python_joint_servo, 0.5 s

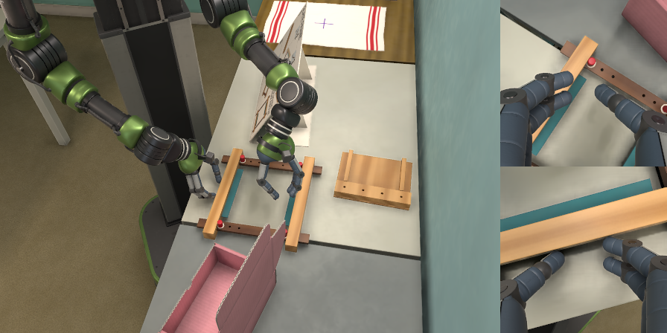R joints -40 -17 84 53 -58 48, 270 46 24, 31 33 -89, 72 -69 0, 40, tips 0 -29 145, 12 28 147, -12 28 146. L joints 11 -19 102 48 -75 53, 432 190 125, 49 -4 -87, -9 -100 0, 22, tips 0 20 145, 12 -19 147, -12 -19 147. Torso joints 820. Base. Camera 1054 -60 1008, -63 17 -76, 34 94 -6
right.servo_j([-0.706, -0.302, 1.466, 0.916, -1.015, 0.841])
right.gripper.move(0.040)
right.move_thumb(0.000, -0.029, 0.145)
right.move_index(0.012, 0.028, 0.147)
right.move_middle(-0.012, 0.028, 0.146)
left.servo_j([0.194, -0.324, 1.783, 0.844, -1.308, 0.931])
left.gripper.move(0.022)
left.move_thumb(0.000, 0.020, 0.145)
left.move_index(0.012, -0.019, 0.147)
left.move_middle(-0.012, -0.019, 0.147)
torso.move(0.820)
base.move(0.000, 0.000, 0.000)

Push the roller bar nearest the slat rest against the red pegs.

right.servo_j([-0.700, -0.315, 1.482, 0.916, -1.020, 0.841])
left.gripper.move(0.023)
left.move_thumb(0.000, 0.020, 0.146)
left.move_index(0.012, -0.020, 0.146)
left.move_middle(-0.012, -0.019, 0.146)
